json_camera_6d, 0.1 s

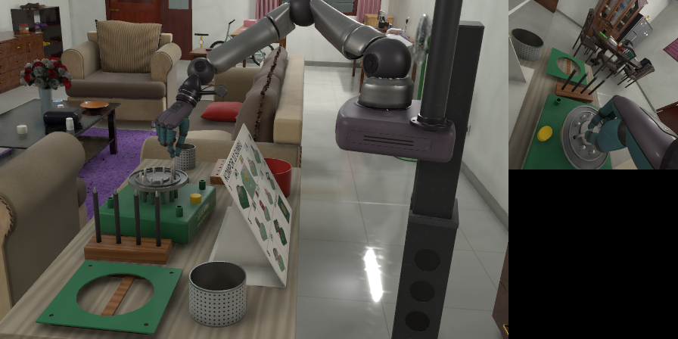R -216 -47 1444, -6 95 32, -60 22 -77, 0, tips 16 37 124, 16 55 125, 7 44 68, -10 41 60, -22 40 55. Base. Camera 666, 3 -94 -35
{"arm": {"position": [-0.216, -0.047, 1.444], "rotation": [0.800, 0.241, -0.549, -0.596, 0.221, -0.772], "gripper": 0.000, "thumb": [0.016, 0.037, 0.124], "index": [0.016, 0.055, 0.125], "middle": [0.007, 0.044, 0.068], "ring": [-0.010, 0.041, 0.060], "little": [-0.022, 0.040, 0.055]}, "base": [0.000, 0.000, 0.000]}

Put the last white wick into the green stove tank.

{"arm": {"position": [-0.215, -0.042, 1.446], "rotation": [0.800, 0.241, -0.549, -0.596, 0.224, -0.771], "gripper": 0.000, "thumb": [0.015, 0.042, 0.123], "index": [0.016, 0.050, 0.124], "middle": [0.007, 0.044, 0.068], "ring": [-0.010, 0.041, 0.059], "little": [-0.021, 0.040, 0.055]}, "base": [0.000, 0.000, 0.000]}
